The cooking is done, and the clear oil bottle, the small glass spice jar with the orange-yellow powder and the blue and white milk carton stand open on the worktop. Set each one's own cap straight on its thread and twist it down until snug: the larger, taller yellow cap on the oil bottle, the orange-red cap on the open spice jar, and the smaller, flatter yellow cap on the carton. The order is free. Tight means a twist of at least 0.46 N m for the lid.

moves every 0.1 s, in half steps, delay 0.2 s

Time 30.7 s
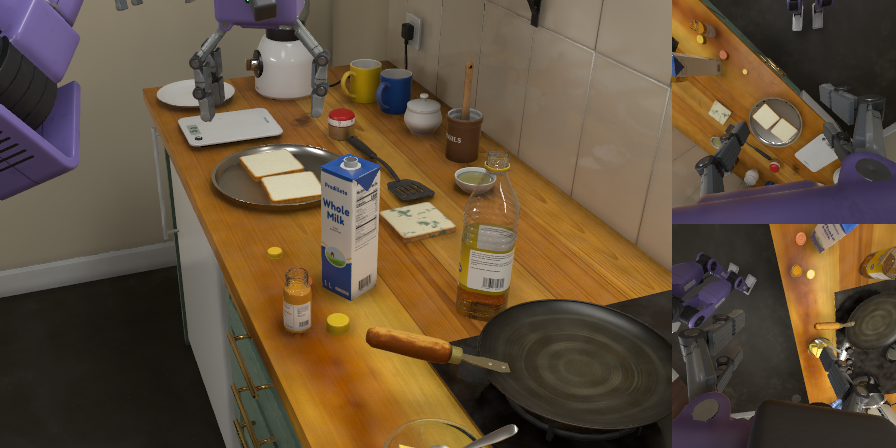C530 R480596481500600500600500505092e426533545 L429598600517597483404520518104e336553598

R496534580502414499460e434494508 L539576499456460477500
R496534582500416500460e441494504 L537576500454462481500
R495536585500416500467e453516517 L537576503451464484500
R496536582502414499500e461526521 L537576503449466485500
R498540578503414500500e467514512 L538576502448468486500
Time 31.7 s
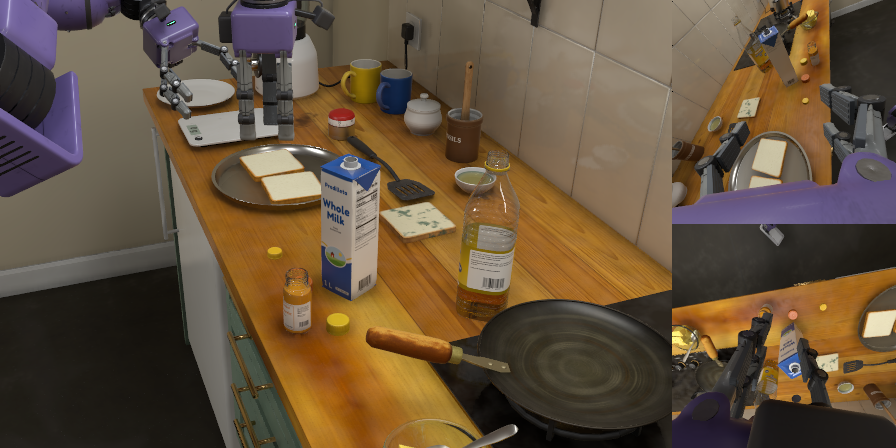C530 R478619524500600499487501599045e401538551 L449639600564546438426516435104e332603606

R500570554500414500500e498542524 L523544501466492495500
R498572548502414499500e499548526 L509520499486496498500
R497576544502414499500e509538519
R499578540503416500500e508548524
R501582536501416502500e510560527
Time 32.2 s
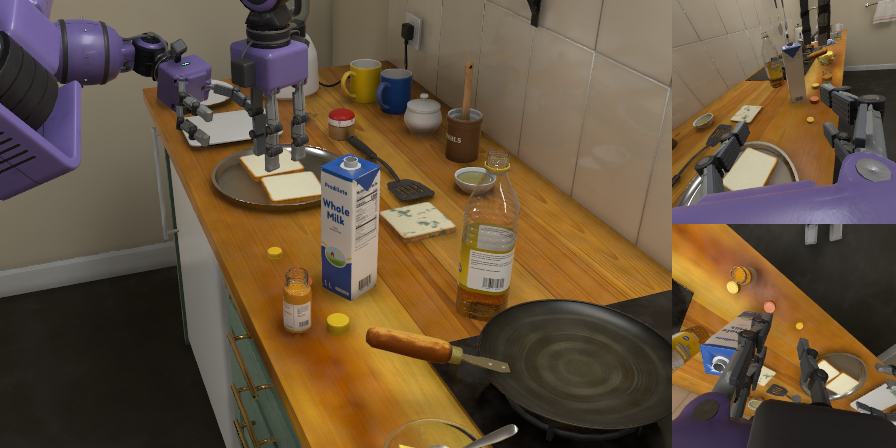C530 R478639539500600500418500558045e401548558 L454648601570527434431500427104e337617603

R501582536500414500500e511544519
R500584534502414499500
R499580533502414499500 L500498500500500500500
R500580530502420499500
R498584528500428500500
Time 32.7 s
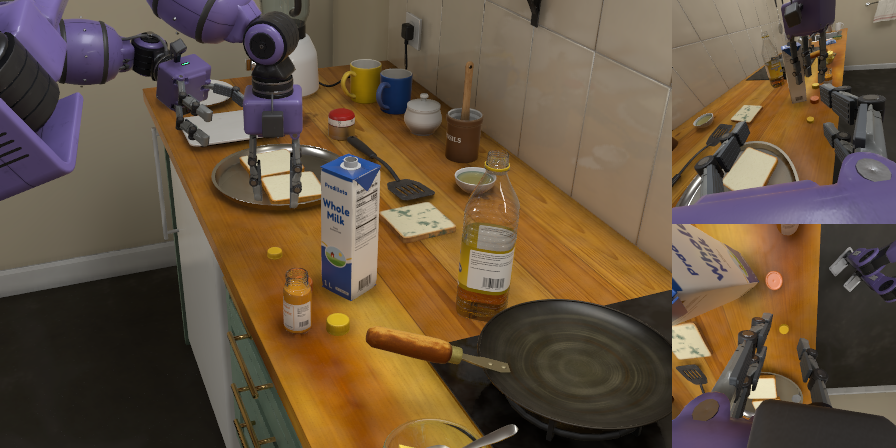C530 R478662549500600500402500480045e404561563 L454648601570527434431500427104e337617603

R499578523500452500500
R501568514502480499500 L500500500
R500544507502496499500
R498518501
R500502500
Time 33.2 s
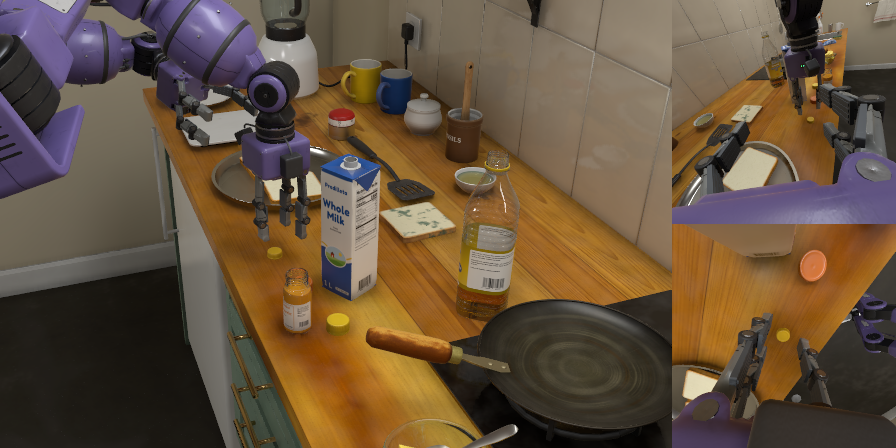C530 R478681554500600500416500446045e408573566 L454649600570527434431500427104e337617603

hold
hold
R500510500
R500524500e502522503
R500532500e501530504
R500532500
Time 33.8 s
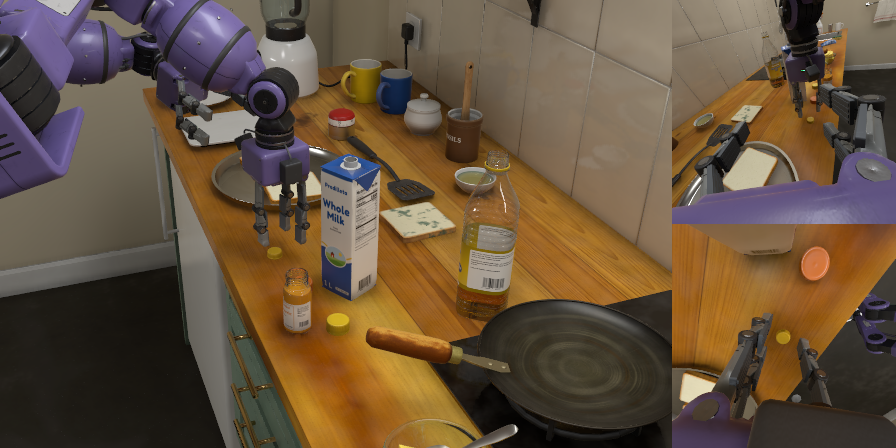C530 R478683554500600500416500446045e408576566 L454649600570527434431500427104e337617603

R500526500
R499522498500500500460e500524503
R500514500500500500460e497522502
R500506500500500500460e498512501
Re497502500
